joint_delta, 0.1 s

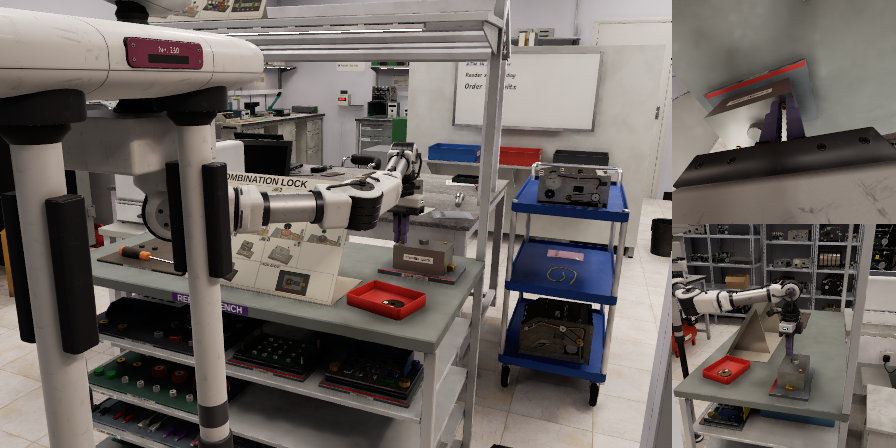R joints 52 85 -76 62 79 -100 -165, 845 -248 97, 0 -1 -100, 13 99 0, 8. Torso joints 661. Base. Camera -567 -669 514, 89 38 -25, 40 -92 1

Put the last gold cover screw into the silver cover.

R500499500501499501500492
